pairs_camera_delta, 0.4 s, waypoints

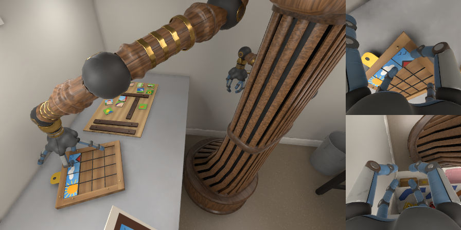R 463 -202 1308, -2 72 70, -83 37 -41, 50, tips 0 -35 178, 35 0 179, 0 35 179, -35 0 179. L -490 203 839, -2 72 70, -30 -67 68, 54, tips 0 38 168, 138 0 164, 0 -36 166, -138 0 164. Base. Camera 785, 2 -71 -70

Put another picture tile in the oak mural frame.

R: position x=+0 y=+0 z=+0 grip=-1 thumb thumb_x=+0 thumb_y=+0 thumb_z=+0 index index_x=+0 index_y=+0 index_z=+0 middle middle_x=+0 middle_y=+0 middle_z=+0 ring ring_x=+0 ring_y=+0 ring_z=+0 | L: position x=+39 y=-117 z=+91 rotation rx=+0.1 ry=+2.9 rz=+3.0 grip=-2 thumb thumb_x=+0 thumb_y=-2 thumb_z=-2 index index_x=+8 index_y=+0 index_z=-6 middle middle_x=+0 middle_y=-1 middle_z=+0 ring ring_x=-8 ring_y=+0 ring_z=-6 | base forward=+0 left=+0 turn_left=+0.0
